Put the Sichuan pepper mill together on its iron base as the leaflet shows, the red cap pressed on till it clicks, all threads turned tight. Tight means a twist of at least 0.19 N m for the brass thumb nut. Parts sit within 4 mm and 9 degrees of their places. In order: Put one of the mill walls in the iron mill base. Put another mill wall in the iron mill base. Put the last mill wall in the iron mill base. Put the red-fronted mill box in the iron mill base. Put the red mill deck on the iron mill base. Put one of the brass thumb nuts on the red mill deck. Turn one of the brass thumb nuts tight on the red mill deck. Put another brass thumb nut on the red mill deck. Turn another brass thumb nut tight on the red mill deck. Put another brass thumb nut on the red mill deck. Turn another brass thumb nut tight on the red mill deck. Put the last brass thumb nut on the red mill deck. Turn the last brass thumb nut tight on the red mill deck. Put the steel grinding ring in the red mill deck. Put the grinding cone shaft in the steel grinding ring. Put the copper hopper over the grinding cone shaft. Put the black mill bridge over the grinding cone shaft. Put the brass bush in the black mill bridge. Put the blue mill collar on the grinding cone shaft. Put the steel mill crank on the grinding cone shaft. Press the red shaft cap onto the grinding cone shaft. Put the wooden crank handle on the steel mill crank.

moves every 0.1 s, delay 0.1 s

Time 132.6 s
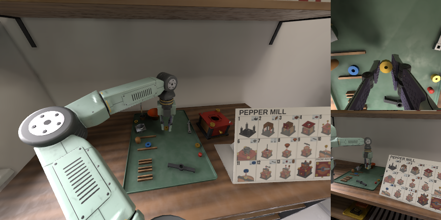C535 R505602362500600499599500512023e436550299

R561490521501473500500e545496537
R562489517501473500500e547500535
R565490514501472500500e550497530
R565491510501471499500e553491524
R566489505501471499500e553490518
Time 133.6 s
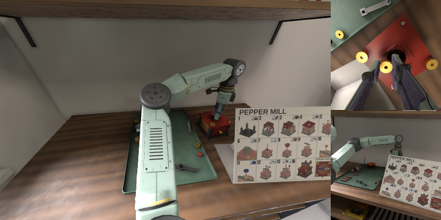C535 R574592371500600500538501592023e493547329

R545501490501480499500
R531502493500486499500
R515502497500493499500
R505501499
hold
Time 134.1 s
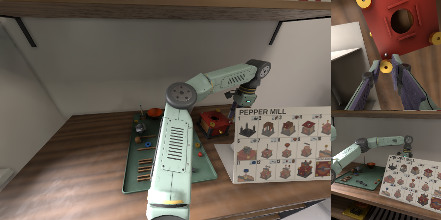C535 R593592367501600500512500599023e512546328

R499500500500500500500
R499500500
R497500500
R495500501
R495499501
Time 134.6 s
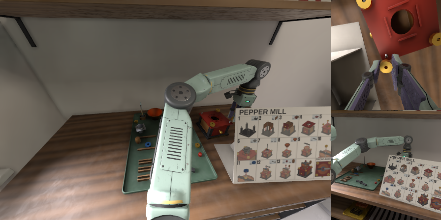C535 R592592367501600500512500599023e511546328

R495499501
R494500500
R494501500
R497501500
R498502501
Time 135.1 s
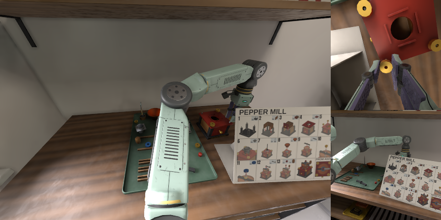C535 R589592367501600500512500599023e508546328

R499504501
R500505500
R500505500
R500505500
R500505500
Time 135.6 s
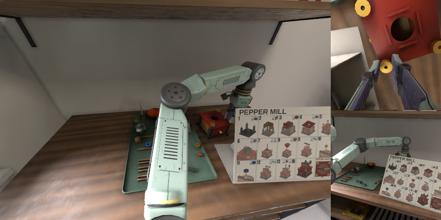C535 R589595367501600500512500599023e507547329

R500504500
R500502500
hold
hold
R500501500500523500500
R500501500500547500500
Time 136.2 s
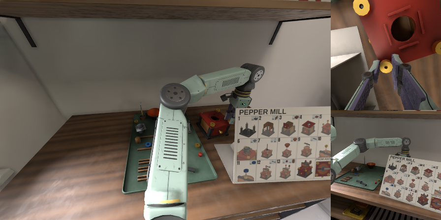C535 R589596367501600500516500599023e507547329

R500501500500556500500
R500501500500556500500
R500501500500557500500
R500501500500557500500
R500501500500557500500
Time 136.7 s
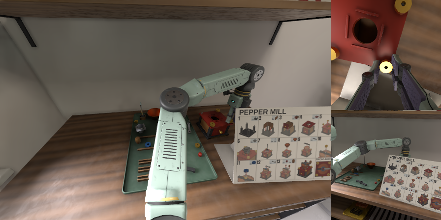C535 R589596368500600500594500535023e508552331

R500501500500556500500
R499501499500557500500
R499501499500557500500
R499501499500557500500
R499501499500558501500
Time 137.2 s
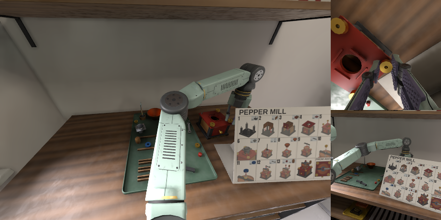C535 R589596368500600500576500435023e508555332

R499501499500556501500
R499501500500557501500
R499501500500558501500
R499500500500556501500
R498500500500556500500e498497500
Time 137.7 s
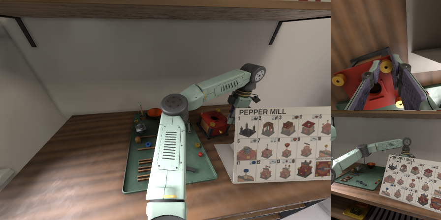C535 R589596367500600500480500402023e509558333

R498501500500557500500
R498501500500556501500
R499501500500558501500
R498500500500557500500
R498500500500557500500e497497499
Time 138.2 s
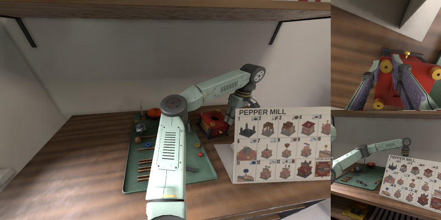C535 R589596367500600500404500471023e509559333

R498500500501556501500e498493498
R499501501501557501500
R499500501500557500500
R499500501500553500500
R499500501500533500500
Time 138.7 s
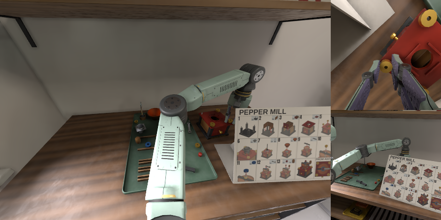C535 R589596367501600500427500569023e508559333

hold
hold
R499500500500500500500
hold
R499501500500499501510
R499501500500496501500
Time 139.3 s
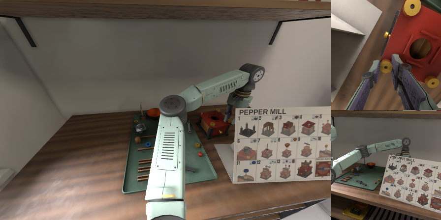C535 R589596367501600500443500582023e508560334

R500500500500490500500
R501500500500471500500
R501500500500452500500
R501500500500444500500
R500499500500443500500
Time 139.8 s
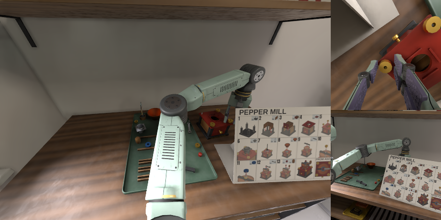C535 R589596367500600500409500542033e508559333

R501499500500442500500
R501500500501441500500
R500501500500442500500
R500500501500442500500
R500500501500441500500
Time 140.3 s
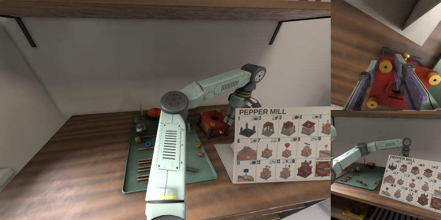C535 R589596367499600500421499439033e508555332

R501500500500442500500
R500500500500442500500
R500500500500443500500
R499500501501443500500
R499499500501442500500
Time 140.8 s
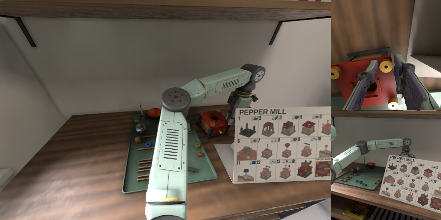C535 R589596367499600499517500402033e509552331

R499500500500442500500
R500500500500443499500
R500500500500442500500e498496498
R499499500500441500500
R500500500500442500500e499498499
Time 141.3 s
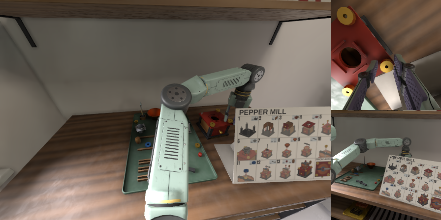C535 R589596367500600499596500471033e508548329

R500500500500443500500e497504501
R500500500500443500500
R499500500500442500500e498502501
R499500499500441500500e498503501
R499501500500442500500
